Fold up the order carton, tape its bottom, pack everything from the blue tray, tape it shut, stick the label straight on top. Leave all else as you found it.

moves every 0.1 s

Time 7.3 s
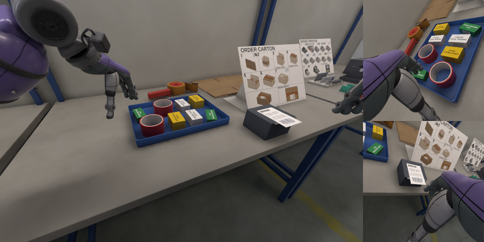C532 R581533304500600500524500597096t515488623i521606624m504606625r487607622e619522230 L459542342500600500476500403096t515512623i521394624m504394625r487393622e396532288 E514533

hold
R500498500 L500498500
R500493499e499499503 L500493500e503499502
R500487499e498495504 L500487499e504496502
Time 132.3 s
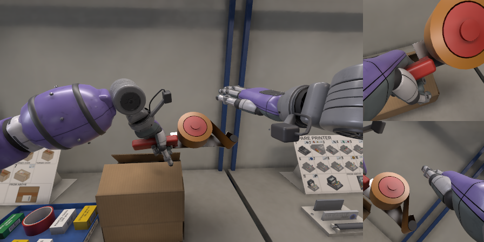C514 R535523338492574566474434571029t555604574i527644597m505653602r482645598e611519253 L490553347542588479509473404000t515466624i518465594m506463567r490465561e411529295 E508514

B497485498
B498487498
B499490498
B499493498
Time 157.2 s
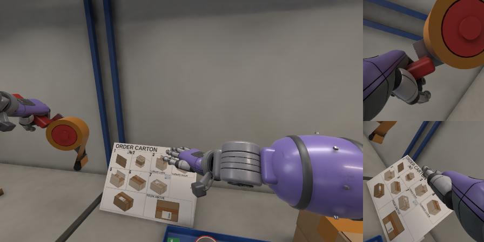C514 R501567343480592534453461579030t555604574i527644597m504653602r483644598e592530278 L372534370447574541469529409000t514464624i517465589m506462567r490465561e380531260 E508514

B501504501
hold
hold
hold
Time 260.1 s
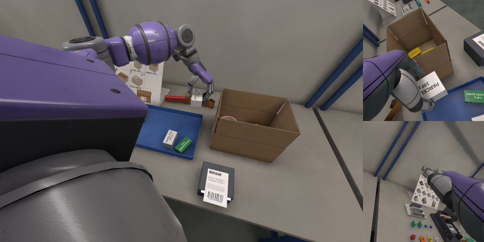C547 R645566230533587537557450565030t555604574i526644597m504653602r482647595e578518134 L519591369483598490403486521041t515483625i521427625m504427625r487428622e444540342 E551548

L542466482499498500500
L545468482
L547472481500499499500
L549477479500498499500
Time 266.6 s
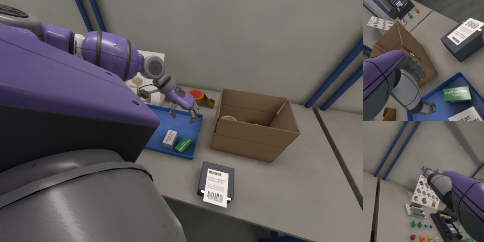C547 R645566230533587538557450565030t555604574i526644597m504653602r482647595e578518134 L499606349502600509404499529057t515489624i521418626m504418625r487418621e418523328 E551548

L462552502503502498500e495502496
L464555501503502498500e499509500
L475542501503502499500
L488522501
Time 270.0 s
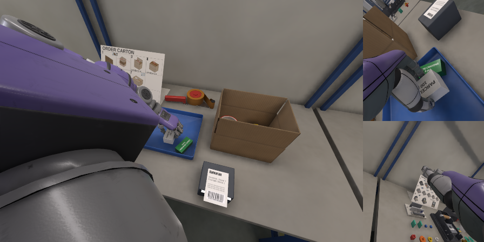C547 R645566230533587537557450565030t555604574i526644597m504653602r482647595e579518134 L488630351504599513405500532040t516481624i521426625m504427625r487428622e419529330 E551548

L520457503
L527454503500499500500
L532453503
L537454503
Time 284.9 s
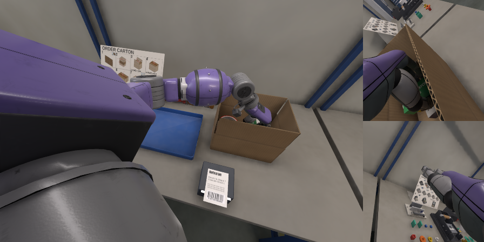C547 R645566230533587537557450565030t555604574i526644597m504653602r482647595e578518134 L573616343504599513404500527036t515480625i521430625m504430625r488430622e475564338 E551548

L500526500
L500516500
hold
L499501500501499500500
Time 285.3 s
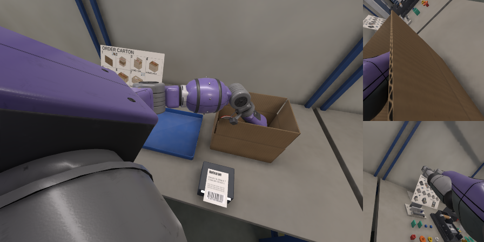C547 R645566230533587537557450565030t555604574i526644597m504653602r482647595e578518134 L573623343504599513404500527036t515480625i521430625m504430625r488430622e476567337 E551548

hold
hold
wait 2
Lt500487497
L500499500
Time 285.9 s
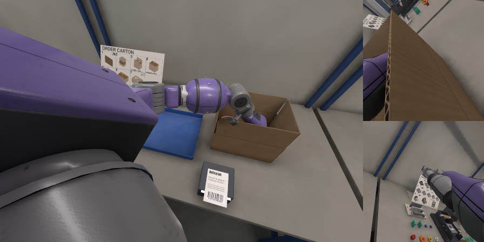C547 R645566230533587537557450565030t555604574i526644597m504653602r482647595e578518134 L573623343504599514404500527036t515480624i521430625m504430625r488430622e476567337 E551548

hold
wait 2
Lt500493499i500503499m500502499r500502499
Lt500500501i500501500m500501500r500501500
Lt500501500i500499500m500499500r500499500
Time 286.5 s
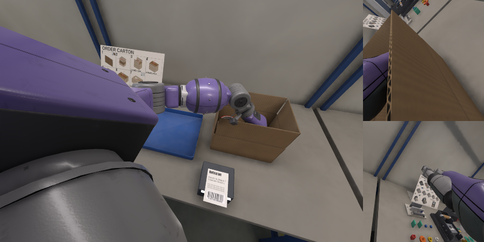C547 R645566230533587537557450565030t555604574i526644597m504653602r482647595e578518134 L573623343504599514404500527038t515482625i521430625m504430625r487430622e476567337 E551548

Lt500501500i500498500m500498500r500498500
Lt500501499i500497500m500497500r500497500
Lt500502500i500497500m500497500r500496500
Lt500505500i500492500m500492500r500491500
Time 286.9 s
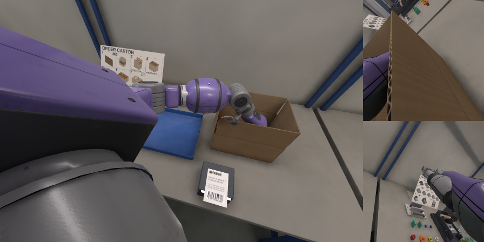C547 R645566230533587537557450565030t555604574i526644597m504653602r482647595e578518134 L573623343504599514404500527043t515484624i521426625m504426625r487426622e476567337 E551548

Lt500503500i500494500
hold
hold
L500494500
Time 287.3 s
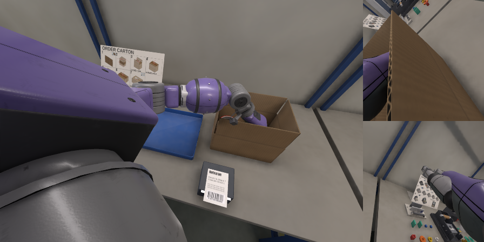C547 R645566230533587537557450565030t555604574i526644597m504653602r482647595e578518134 L573623343504599514404500527051t515486624i521421625m504420625r487420622e476567337 E551548

L500483500
L500471500
L500463500
L500458500
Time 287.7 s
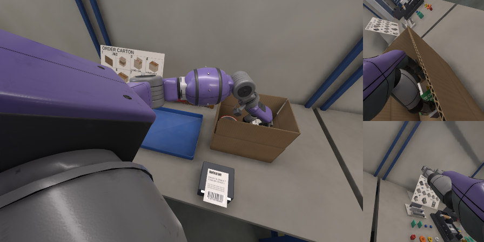C547 R645566230533587537557450565030t555604574i526644597m504653602r482647595e578518134 L573610343504599514404500527051t515486624i521421625m504420625r487420622e475563339 E551548

L500454500
L499454502499500501500
L495455506e500479509
L487461514498499501500e494479509
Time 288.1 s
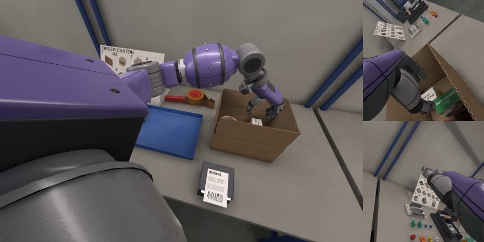C547 R644566230533587537557450565030t555604574i526644597m504653602r482647595e578518134 L571590345503599513404499526051t515486624i521421625m504420625r487420622e475555342 E551548

L477468526497499502500
L468477535497498503500
L459488539496497504500
L453499538496497504500
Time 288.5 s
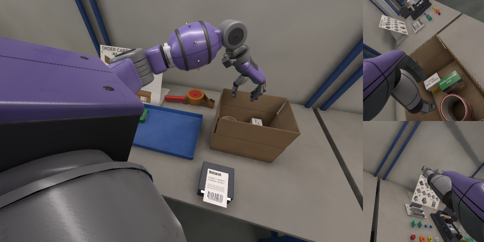C547 R644566230533587537557450565030t555604574i526644597m504653602r482647595e578518134 L556582359498600508403496523051t515486624i521421625m504420625r487420622e466549344 E551548

L450508535496498503500
L448512533496498503500
L446514532496498503500
L445516528497498503500
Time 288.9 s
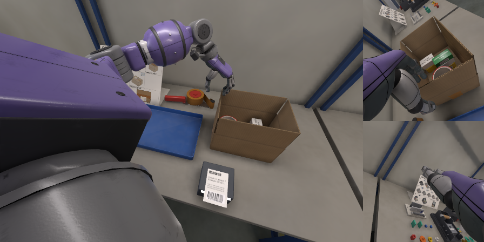C547 R644566230533587538557450565030t555604574i526644597m504653602r482647595e578518134 L533587373494600502402494521051t515486624i521421625m504420625r487420622e452547343 E551548

L445518523498498503500
L444518519498498502500
L442519517498499502500
L441520516498499501500
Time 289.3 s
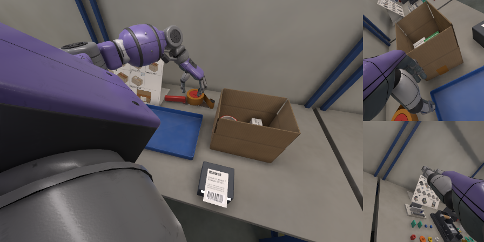C547 R644566230533587538557450565030t555604574i526644597m504653602r482647595e578518134 L508595381492600499402492519051t515486624i521421625m504420625r487420622e438543340 E551548

L443520514498499501500
L442521512499499501500
L443523508
L441525506500499500500
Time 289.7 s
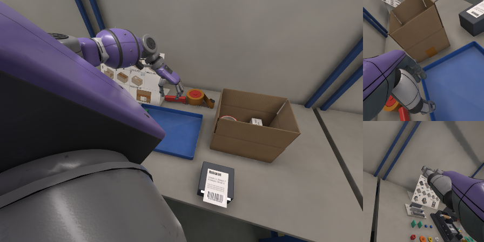C547 R644566230533587538557450565030t555604574i526644597m504653602r482647595e578518134 L483605386491600497402492518051t515486624i521421625m504420625r487420622e428537336 E551548

L441525505
L444526505501500500500
L446530503502500500500
L446535501502500500500
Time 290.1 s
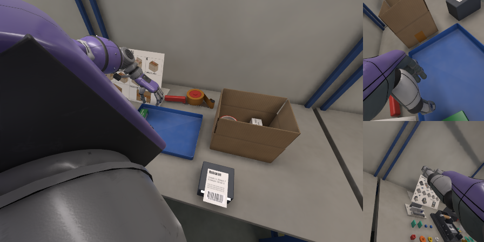C547 R644566230533587538557450565030t555604574i526644597m504653602r482647595e578518134 L459617388492600499402492516051t515486624i521421625m504420625r487420622e425533334 E551548

L448537500502500499500
L461529500502500499500
L480515499
L496504500
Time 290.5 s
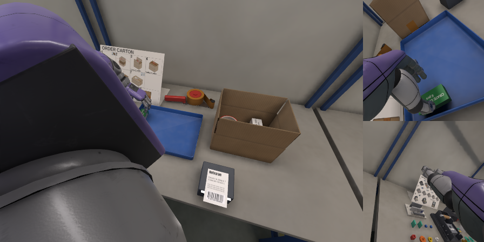C547 R644566230533587537557450565030t555604574i526644597m504653602r482647595e578518134 L446627388494600501402494516051t515486624i521421625m504420625r487420622e425540333 E551548

L501500500
hold
hold
L501513500i500499500
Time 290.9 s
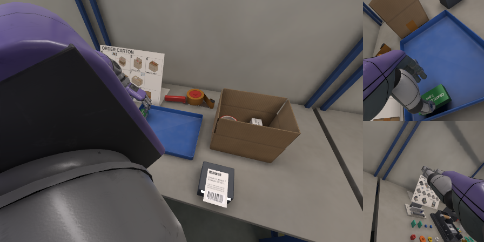C547 R644566230533587537557450565030t555604574i526644597m504653602r482647595e578518134 L446627388493600501402493516051t515486624i521421625m504420625r487420622e425540333 E551548

L501525501
L501527501
L500523501
L500521500
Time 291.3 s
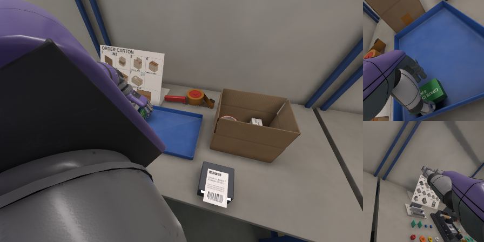C547 R644566230533587537557450565030t555604574i526644597m504653602r482647595e578518134 L446638388493600501402493516052t515487624i521420625m504420625r487420622e430551333 E551548

L500518500
L500512500
hold
Lt499502500
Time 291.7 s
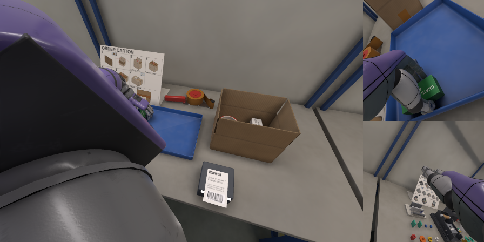C547 R644566230533587537557450565030t555604574i526644597m504653602r482647595e578518134 L446643388493600501402493516051t515485624i521420625m504420625r487420622e435557334 E551548

hold
hold
Lt500502500
Lt500498500i500503500m500503500r500503500
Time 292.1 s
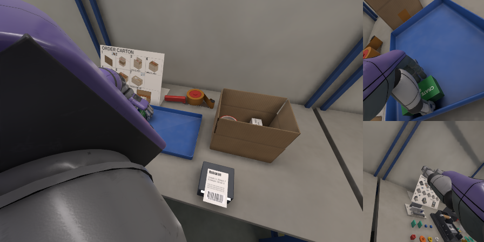C547 R644566230533587537557450565030t555604574i526644597m504653602r482647595e578518134 L446643388493600501402493516052t515486624i521420625m504420625r487420622e435557334 E551548

Lt500495500i500505500m500505500r500505500
Li500505500m500505500r500505500
Lt500495500i500505500m500505500r500505500
Lt500496500i500505500m500505500r500505500
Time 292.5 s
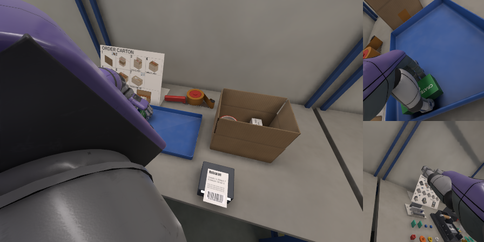C547 R644566230533587537557450565030t555604574i526644597m504653602r482647595e578518134 L446643388493600501402493516040t515481624i521426625m504427625r487426622e435557334 E551548

Lt500496500i500505500m500505500r500505500
Lt500501500i500501500m500505500r500505500
Lt500498500i499502500m500501500r500505500
Lt501492499i499504499
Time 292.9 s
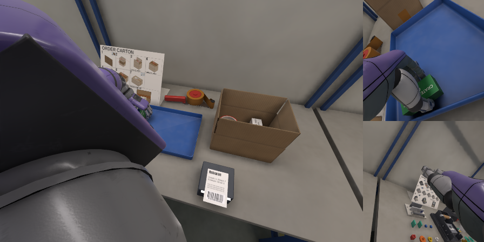C547 R644566230533587537557450565030t555604574i526644597m504653602r482647595e578518134 L446643388493600501402493516038t515482625i521429626m504430626r487432622e435557334 E551548

Lt501486497i500507498m500501499
L500498500t501485497m500502499
L500486500i500508499m500504499r500503499
L500472501t499487498i500509499
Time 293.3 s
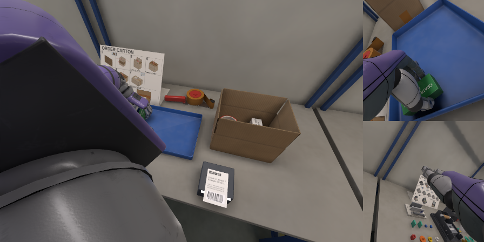C547 R644566230533587537557450565030t555604574i526644597m504653602r482647595e578518134 L446639388493600501402493516036t516480624i521429626m504430625r487432622e432554333 E551548

L503465500
L509464498
L519462496
L528459494
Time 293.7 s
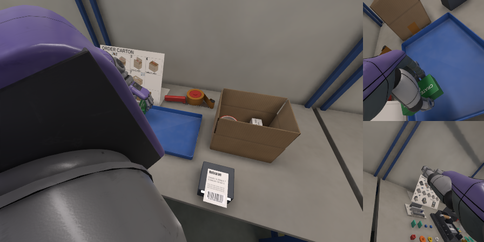C547 R644566230533587537557450565030t555604574i526644597m504653602r482647595e578518134 L452623387493600501402493516036t515481624i521430626m504430625r487432622e425537333 E551548

L536458492500501500500
L540458491
L543460491
L545464491499501499500
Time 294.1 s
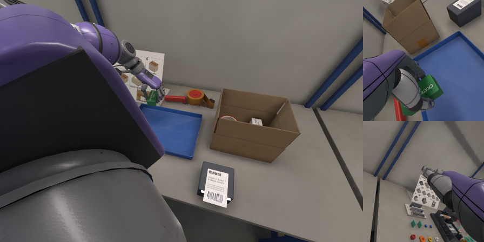C547 R644566230533587537557450565030t555604574i526644597m504653602r482647595e578518134 L469605383492600501402492517036t515481624i521430626m504430625r487432622e423522332 E551548

L549467490500502499500
L550471490
L552471489500501499500
L552473489499501499500
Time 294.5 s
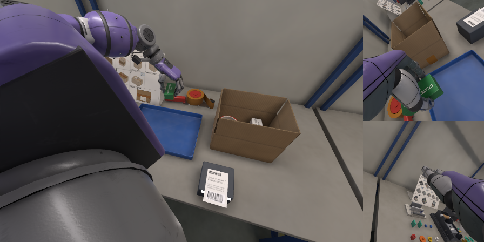C547 R644566230533587537557450565030t555604574i526644597m504653602r482647595e578518134 L491592379493600502402492520036t515481624i521430626m504430625r487432622e424523333 E551548

L551474490499501499500
L550476491
L554477490500501500500
L555480489
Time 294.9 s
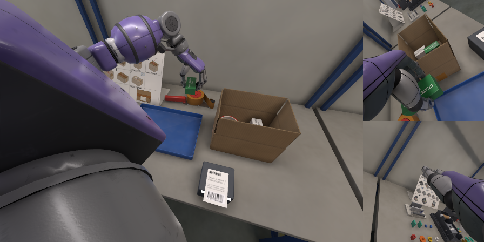C547 R644566230533587537557450565030t555604574i526644597m504653602r482647595e578518134 L514582374493600501403493521036t515481624i521430626m504430625r487432622e435545337 E551548

L557482489501501500500
L556483489
L556485488500501500500
L556488488500502499500
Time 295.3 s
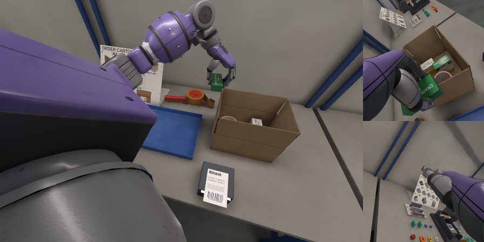C547 R644566230533587537557450565030t555604574i526644597m504653602r482647595e578518134 L538575369492600501403492523036t515481624i521430626m504430625r487432622e457552343 E551548

L556493489
L556496488500501500500
L556499488500501500500
L558502488501502499500
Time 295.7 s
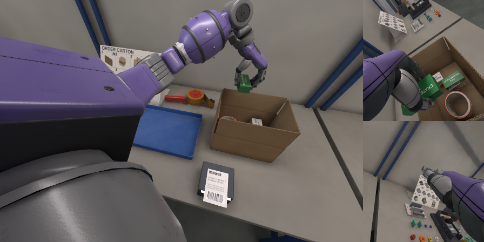C547 R644566230533587537557450565030t555604574i526644597m504653602r482647595e578518134 L562574364492600501403492525036t515481624i521430626m504430625r487432622e480552343 E551548

L558508488
L556514488
L554520489500501499500
L548522491
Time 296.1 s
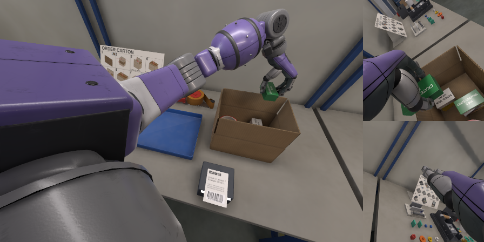C547 R644566230533587537557450565030t555604574i526644597m504653602r482647595e578518134 L586580358493600501404493527036t515481624i521430626m504430625r487432622e501550336 E551548

L530516494
L511507498
hold
hold
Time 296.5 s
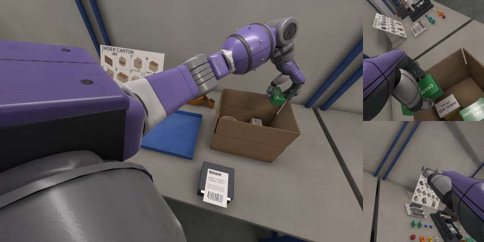C547 R644566230533587537557450565030t555604574i526644597m504653602r482647595e578518134 L591583357493600502404493527036t515481624i521430626m504430625r487432622e509549333 E551548

hold
hold
L499514499
L498529499
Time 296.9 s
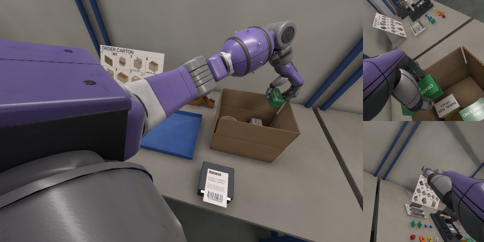C547 R644566230533587537557450565030t555604574i526644597m504653602r482647595e578518134 L591587357493600502404493527036t515481624i521430626m504430625r487432622e508550333 E551548

L498540499t499485497i499507498m501502499r501503499
L499541499
L500546499
L500548500
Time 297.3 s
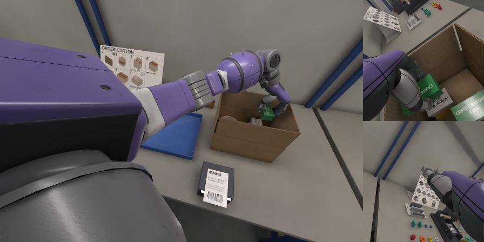C547 R644566230533587537557450565030t555604574i526644597m504653602r482647595e578518134 L591606357493600501404493527036t515480624i521429625m504430625r488432622e507558330 E551548

L500542500
L500536500
L500527500
L500521500
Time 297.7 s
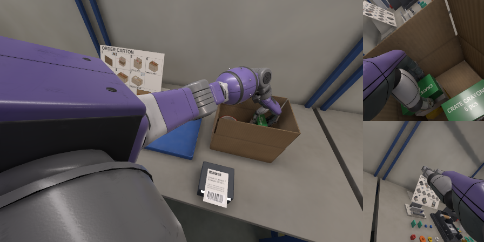C547 R644566230533587537557450565030t555604574i526644597m504653602r482647595e578518134 L590621357494600501404493527036t515480624i521429625m505430625r488432622e510562326 E551548

L500513500
hold
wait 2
Lt500493499i500504499m500501500r500501500
Lt500501500i500501500m500501500r500501500
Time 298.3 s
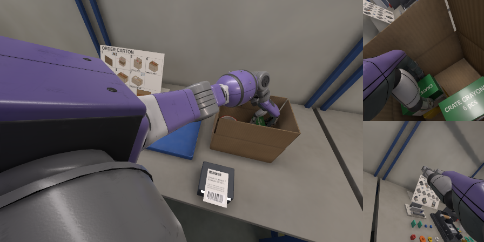C547 R644566230533587537557450565030t555604574i526644597m504653602r482647595e578518134 L591623357494600502404493527036t515481624i521429625m504430625r488432622e511563325 E551548

Li500499500m500499500r500499500
Lt500501500i500498500m500498500r500498500
Lt500501500i500497500m500497500r500497500
Lt500502500i500497500m500497500r500497500
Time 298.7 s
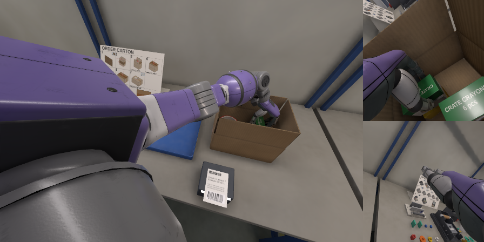C547 R644566230533587537557450565030t555604574i526644597m504653602r482647595e578518134 L591623357494600502404493527041t515483624i521427625m504428625r488429622e511563325 E551548

Lt500505500i500494500m500493500r500490500
Lt500503500
Li500496500
hold
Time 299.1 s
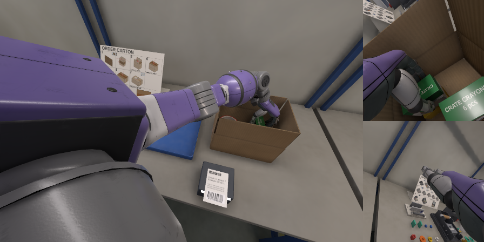C547 R644566230533587537557450565030t555604574i526644597m504653602r482647595e578518134 L591623357494600502404493527051t515486624i521421625m504421625r488420622e511562325 E551548

hold
hold
L500494500
L500483500
L500472500
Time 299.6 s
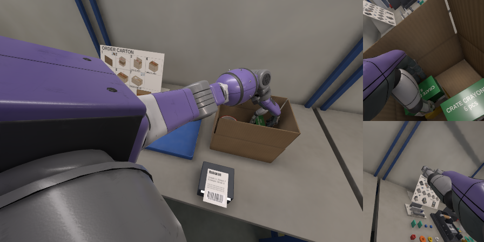C547 R644566230533587537557450565030t555604574i526644597m504653602r482647595e578518134 L591619357494600502404493527051t515486624i521420625m504421625r488420622e510562326 E551548

L499464500e492489511
L500458500e494485511
L500455501e497484510
L500455500e499484509
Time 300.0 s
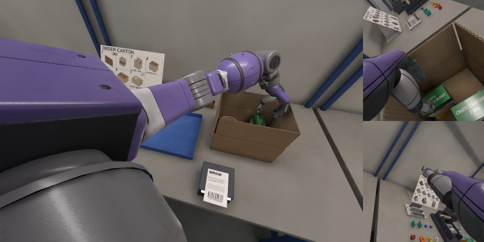C547 R645566230533587537557450565030t555604574i526644597m504653602r482647595e578518134 L591602357494600502404493527051t515486624i521420625m504421625r488420622e507557331 E551548

L500452500e501481508
L500461500e502484506
L500482500500500501500
hold
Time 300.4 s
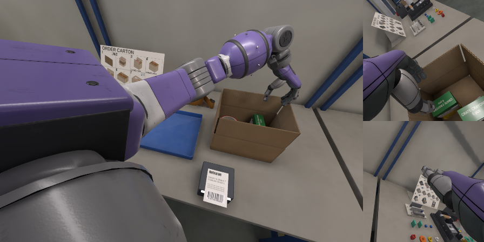C547 R644566230533587537557450565030t555604574i526644597m504653602r482647595e578518134 L591587357493600502404493527051t515486624i521420625m504421625r488420622e507551333 E551548

hold
hold
L500481500500501499500
L500464500
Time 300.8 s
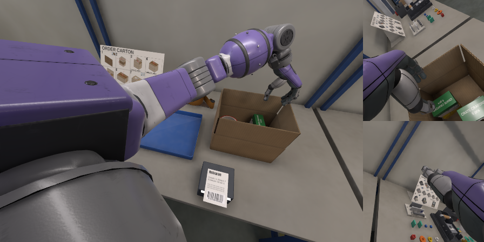C547 R644566230533587537557450565030t555604574i526644597m504653602r482647595e578518134 L591585357493600502404493527051t515486624i521420625m504421625r488420622e508550333 E551548

L500471500
L500491499
hold
hold
